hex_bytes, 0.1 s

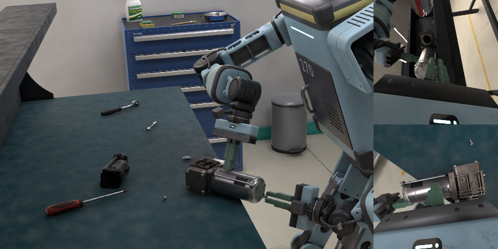R 80 612 1331, -26 90 -35, -82 -2 57, 0. L 191 695 1296, -81 -1 58, -21 94 -28, 8. Base. Camera 697, -2 34 94, 100 5 0

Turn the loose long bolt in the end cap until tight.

800800800800800800FFF7FB80C8037F7808A6DFFF800800800
